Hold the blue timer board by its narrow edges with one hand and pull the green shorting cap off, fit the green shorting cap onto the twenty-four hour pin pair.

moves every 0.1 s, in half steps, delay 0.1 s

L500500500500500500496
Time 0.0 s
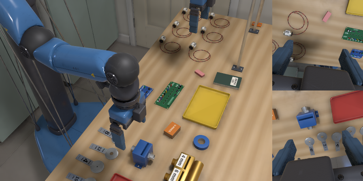C545 R486663369500600500447500415094e423617416 L550653482500600500448500415094e482619517

R499502511499500498500 L495502494500504500500
R500504528497500497500 L489504483500508500487
R501510554495500491500 L478510471498514501500
R501516580493500488497 L468516459498522501478
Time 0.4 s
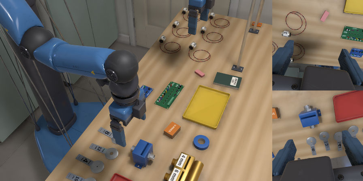C545 R487663373502600498447500415094e422618418 L548653480500600500444500417084e482619516

R501520598491500486500 L459520451497528500500
R502522605489500483500 L455524446497532500488
R502524608489500481500 L454528445497536500500
R503526607489500481497 L451528445498538501486
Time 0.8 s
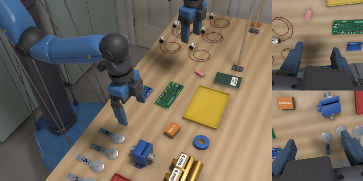C545 R487668395514599490447499415091e411627433 L539659468499600499427498432058e477620513

R505528605489500481500 L449530446498540501500
R504530604488500479500 L449534449496540501483
R504532604485500476500 L445536452494544499500
R504534604484500474496 L442538455494548499480
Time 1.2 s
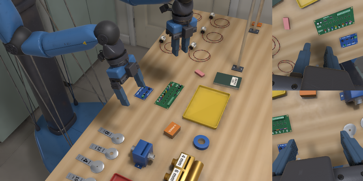C545 R488676421531593479447499415088e392633447 L527667455498600497407497462027e470623510

R505538600484500472500 L437544459496554501500
R507542596482500469500 L434548464494558499500
R507546583480502467500 L431552474493560498500
R507548570480500467500 L432554484493562498500
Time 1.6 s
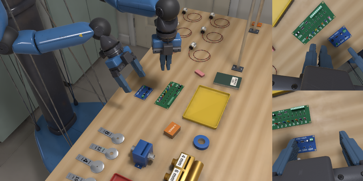C545 R489683440548582468446499416084e382634449 L514676448497600495400497499009e465625510

R504546551482500469500 L436554499494562499500
R505542535483500470500 L442552509494558499500
R505536519484500474500 L453542513493546498500
R503524510487498482500 L469530513496534498500
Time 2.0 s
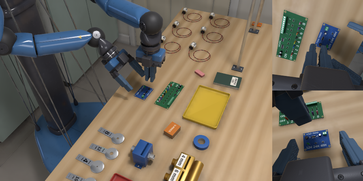C545 R490693450565563457445500416084e379634448 L500688448495600492410499543009e456629515

R503514503494498490500 L482516510497520500500
hold
hold
L500500500
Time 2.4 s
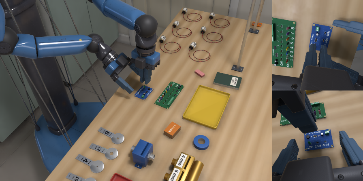C545 R490696451570556455446500416084e380634449 L497691449494599491416500554009e453630519

hold
R500504500 L497504503
R503510500 L492512506
R506516501500502500500 L491518511
R504522499 L491520511500502500500
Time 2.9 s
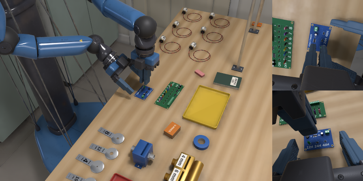C545 R491697450569556455446500416084e381634449 L496693450494599491416500554009e453630519

R504522499 L492520506
R504518499500500500476 L494520505
R502512499 L495518504
R500508500 L497514503
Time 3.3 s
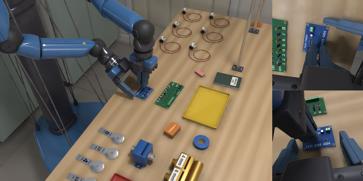C545 R492702450569556454445500416084e384634450 L494697452494599491416500555009e451631521

R500504500
L500502500
hold
hold
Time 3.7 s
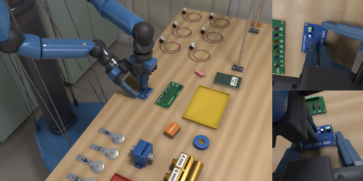C545 R492702450569556455445500416069e385634450 L494699452494599491416500555009e451631521

hold
L501506502
L501514502500498500500
L500516500
L500510500
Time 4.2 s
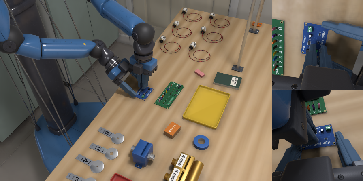C545 R492702450569556455445500416069e385634450 L494701452494599491416500554009e451631521

L500506500
hold
hold
L500498500500500497491
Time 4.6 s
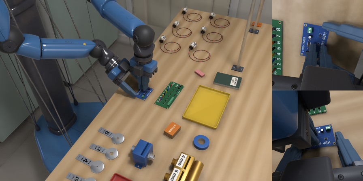C545 R492702450569556455445500416069e385634450 L494702452494599491416500554009e451631521

hold
L500500500500500500500
L500500500
hold
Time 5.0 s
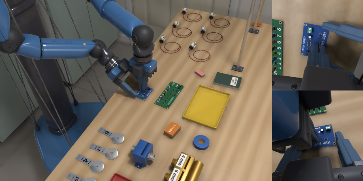C545 R492702450569556454445500416069e385634450 L494702452495599491416500554001e451631521

hold
L500496500
L500490500
L500486500
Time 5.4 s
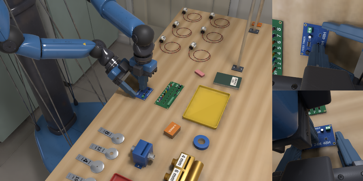C545 R492702450569556455445500416069e385634450 L494702452495599491416500554000e451631521

L499486498
L496488495
L494494492
L491498486
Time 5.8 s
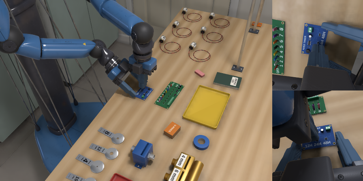C545 R492702450569556454445500416069e385634450 L494699451495599491416501554000e451631521

L489502483
L491504486
L495504491
hold
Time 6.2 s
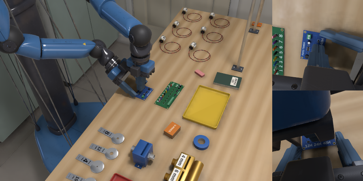C545 R492702450569556455445500416069e385634450 L492700449495599491416500554000e451631520

hold
L500500500
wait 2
L500502500
L500504500
L500506500
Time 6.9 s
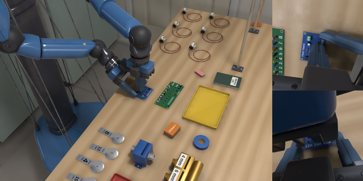C545 R492702450569556455445500416069e385634450 L492700448495599491416500554000e451631519

L500508500
L500508500
L500510500
L500510500
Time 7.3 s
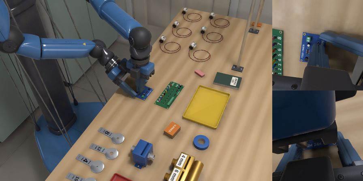C545 R492702450569556454445500416069e385634450 L492702448495599491416500554000e451631519

hold
L500506500
hold
L500502500
L500500500
hold
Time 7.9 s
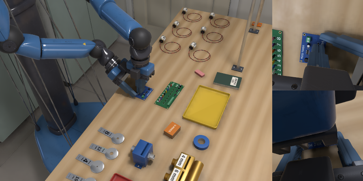C545 R492702450569556454445500416069e385634450 L492702448495599491416500554000e451630519

hold
R500500500501500502515 L500500500500500500512
hold
hold
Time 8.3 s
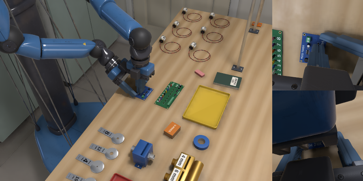C545 R492702450569557455445500416069e385634450 L492702448495599491416500554000e451631519

hold
hold
hold
R500494503 L500490500
